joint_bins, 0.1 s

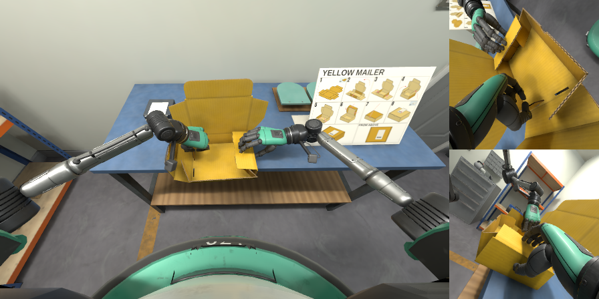R joints 29 41 -41 80 124 -68 -95, 433 -97 69, -1 60 -80, -3 80 60, 57, tips 15 12 125, 21 83 126, 4 85 126, -12 83 121, -27 85 109. L joints 41 45 -59 110 49 -60 -32, 453 106 59, 31 25 -92, -19 96 20, 1, tips 19 -34 106, 19 -54 107, 6 -45 62, -10 -43 56, -22 -41 51. Torso joints 318. Base. Head -1 52. Camera 99 -1 564, 57 -1 -82, -1 -100 0

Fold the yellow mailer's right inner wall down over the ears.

128 128 128 128 128 128 128 150 128 128 128 128 128 128 128 128 128 128 128 128 128 128 128 131 133 127 136 129 125 135 41 127 130 127 128 125 128 128 128 130 128 128 129 128 128 130 128 128 128 128 128 128
